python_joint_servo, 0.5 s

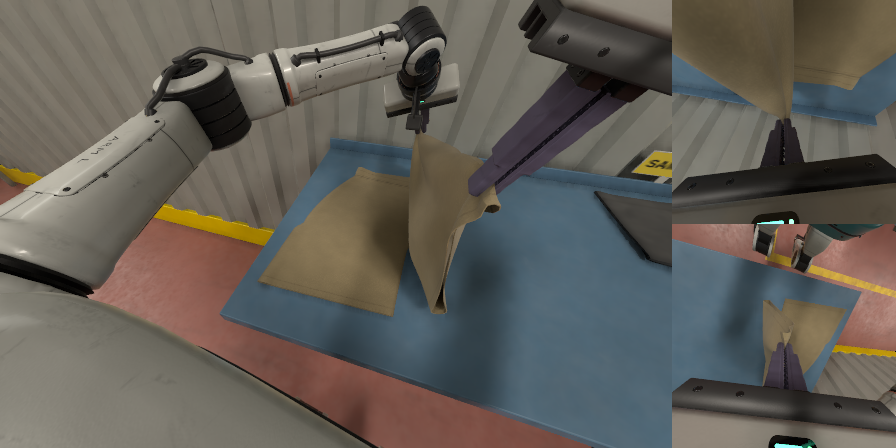R joints 109 25 -65 101 -73 102 -107, 399 -34 1103, 16 24 -96, -20 96 21, 3. L joints 99 15 -86 62 64 -66 71, 745 71 1016, 70 -9 -71, -19 93 -31, 3. Torso joints 279. Base. Head 24 46. Camera 144 33 1250, 64 28 -72, 41 -91 0
right.servo_j([1.899, 0.440, -1.134, 1.762, -1.271, 1.788, -1.876])
right.gripper.move(0.003)
left.servo_j([1.721, 0.256, -1.506, 1.083, 1.119, -1.143, 1.241])
left.gripper.move(0.003)
torso.move(0.279)
base.move(0.000, 0.000, 0.000)
head.move(0.420, 0.798)

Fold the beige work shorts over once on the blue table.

right.servo_j([1.907, 0.515, -1.135, 1.813, -1.250, 1.799, -1.830])
right.gripper.move(0.001)
left.servo_j([1.707, 0.145, -1.483, 0.979, 1.123, -1.112, 1.182])
left.gripper.move(0.001)
torso.move(0.281)
base.move(0.000, 0.000, 0.053)
